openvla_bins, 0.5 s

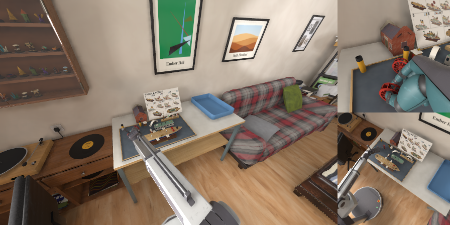R -347 194 1017, -61 51 61, 31 -55 78, 0, tips 15 37 121, 16 63 122, 7 32 77, -8 29 70, -16 30 60. Base. Camera 812, 0 -81 -58

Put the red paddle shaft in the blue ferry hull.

147 92 99 128 120 122 0 128 128 128 128 128 128 128 128 125 128 128 125 128 129 127 128 128 128
